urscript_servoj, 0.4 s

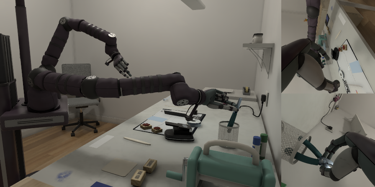R joints 55 77 91 41 -57 23 -129, 848 -686 167, 78 -59 -21, 60 80 -2, 23, tips 15 23 139, 23 59 140, 6 63 140, -9 37 58, -23 36 52. L joints -26 21 3 104 42 34 -140, 551 -101 253, 62 -35 -71, 49 87 0, 41, tips 15 -2 139, 15 -81 141, 7 -35 79, -9 -32 70, -22 -32 62. Torso joints 448. Camera 192 -1363 398, 32 93 -19, 94 -33 1
servoj([0.9564, 1.3363, 1.5933, 0.7195, -0.9931, 0.3967, -2.2464]) # right
rq_move(204) # right
set_thumb([0.015, 0.023, 0.139]) # right
set_index([0.023, 0.059, 0.140]) # right
set_middle([0.006, 0.063, 0.140]) # right
set_ring([-0.009, 0.037, 0.058]) # right
set_little([-0.023, 0.036, 0.052]) # right
servoj([-0.4594, 0.3652, 0.0550, 1.8147, 0.7401, 0.5923, -2.4458]) # left
rq_move(164) # left
set_thumb([0.015, -0.002, 0.139]) # left
set_index([0.015, -0.081, 0.141]) # left
set_middle([0.007, -0.035, 0.079]) # left
set_ring([-0.009, -0.032, 0.070]) # left
set_little([-0.022, -0.032, 0.062]) # left
set_torso([0.448])

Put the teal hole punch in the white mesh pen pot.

servoj([0.9816, 1.4066, 1.6219, 0.7356, -0.9856, 0.3727, -2.3230]) # right
rq_move(237) # right
set_thumb([0.017, 0.049, 0.131]) # right
set_index([0.021, 0.047, 0.135]) # right
set_middle([0.006, 0.050, 0.135]) # right
rq_move(163) # left
set_ring([-0.009, -0.032, 0.069]) # left
